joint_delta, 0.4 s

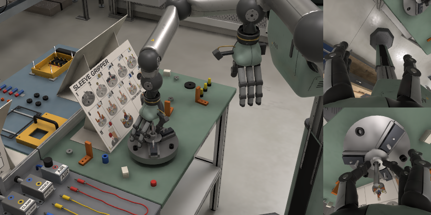R joints 83 25 -103 87 -73 -6 123, 538 -126 91, 0 0 -100, 88 48 0, 25, tips 0 -23 144, 23 77 145, 0 19 145, -23 78 145. L joints 134 38 -87 140 -80 45 -73, 311 130 439, 0 0 -100, 0 -100 0, 126, tips 0 76 145, 23 -74 147, 0 -74 147, -23 -74 147. Torso joints 871. Base. Camera 713 1118 1119, -13 -80 -59, -99 17 -1

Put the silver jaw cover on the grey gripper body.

R488501516497489488811485t500515495i500501500m500480492r500500500 L498501499502501498502500 T502 B500500500
